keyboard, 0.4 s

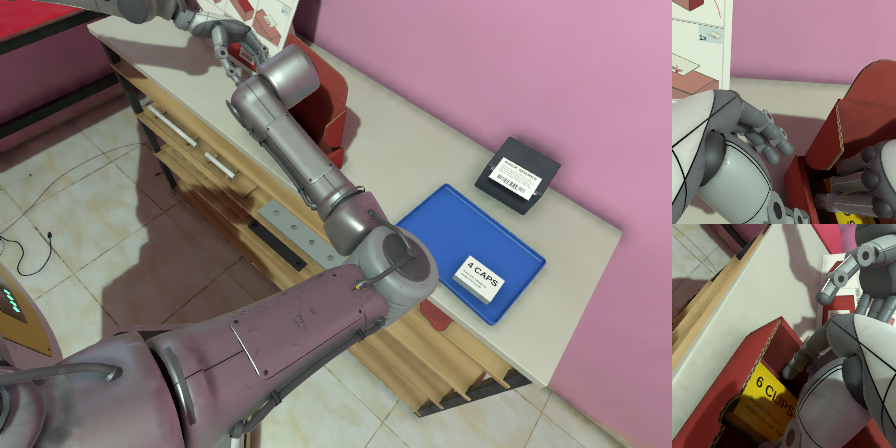R -71 567 612, 24 95 19, -63 0 78, 44, tips 12 9 134, 17 92 136, 7 47 80, -11 43 71. L -139 512 695, 47 64 -60, -71 -13 -69, 53, tips 13 -16 134, 25 -86 135, 7 -86 135, -12 -86 131. Base. Camera 1372, 7 84 53, 100 -9 0

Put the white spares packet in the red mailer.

R> a7 r42 s32
